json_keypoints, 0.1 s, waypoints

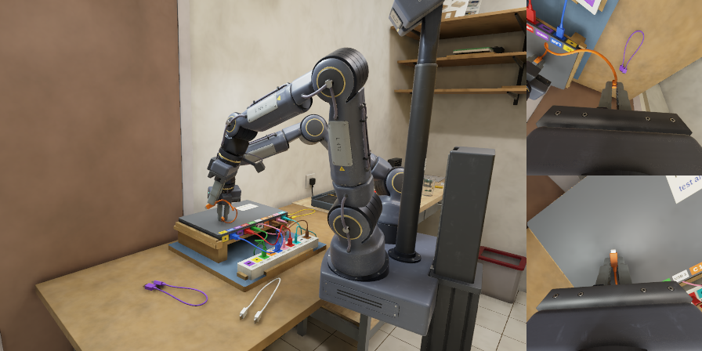R 587 90 134, 21 -14 -97, -57 -82 0, 12. L 441 300 276, 35 13 -93, -35 94 0, 8. Base. Camera -185 984 543, 54 -81 -21, -83 -56 2
{"right": {"points": [561.6, 107.6, 249.9, 596.2, 103.3, 134.0, 578.2, 77.2, 133.9]}, "left": {"points": [399.1, 284.1, 386.7, 436.5, 312.7, 275.5, 446.2, 286.7, 275.6]}, "base": [0.0, 0.0, 0.000]}

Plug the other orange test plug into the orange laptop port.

{"right": {"points": [560.7, 95.9, 263.8, 591.9, 85.8, 148.0, 580.3, 69.5, 148.0]}, "left": {"points": [398.4, 272.3, 377.7, 429.2, 288.7, 262.5, 437.8, 270.6, 263.9]}, "base": [0.1, -0.1, 0.000]}
